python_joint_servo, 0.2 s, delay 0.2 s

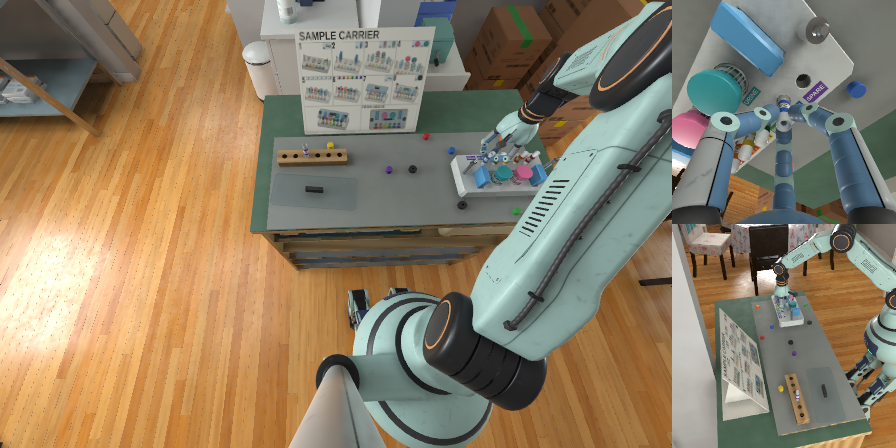R joints 32 38 84 5 51 -46, 469 -306 910, 0 -1 -100, 98 19 0, 11, tips 0 -14 146, 12 7 146, -11 6 146. Torso joints 270. Base. Camera 29 207 1493, 36 -2 -93, -4 -100 0
arm.servo_j([0.561, 0.667, 1.469, 0.090, 0.887, -0.803])
arm.gripper.move(0.011)
arm.move_thumb(0.000, -0.014, 0.146)
arm.move_index(0.012, 0.007, 0.146)
arm.move_middle(-0.011, 0.006, 0.146)
torso.move(0.270)
base.move(0.000, 0.000, 0.000)

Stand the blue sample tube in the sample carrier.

arm.servo_j([0.560, 0.675, 1.470, 0.090, 0.876, -0.804])
arm.gripper.move(0.013)
arm.move_thumb(0.000, -0.016, 0.146)
arm.move_index(0.014, 0.008, 0.146)
arm.move_middle(-0.013, 0.008, 0.146)
